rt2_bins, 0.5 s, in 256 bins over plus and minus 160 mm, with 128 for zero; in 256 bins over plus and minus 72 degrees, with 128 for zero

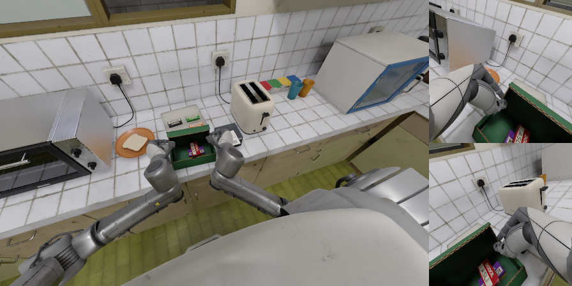R 543 -188 148, 70 39 -60, 48 -87 1, 0, tips 17 39 134, 18 61 135, 7 48 68, -11 47 60. L 576 -10 153, 57 -57 -60, -71 -70 -1, 0, tips 17 -39 134, 17 -60 135, 7 -49 68, -11 -47 60. Base. Head -23 53. Camera 121 -29 694, 56 -24 -80, -39 -92 0

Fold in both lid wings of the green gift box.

0 117 126 108 128 128 128 255 128 128 128 127 129 129 128 128 128 128 128 128 116 133 110 128 128 128 255 128 127 128 128 126 128 128 128 128 128 128 128 128 128 128 128 128
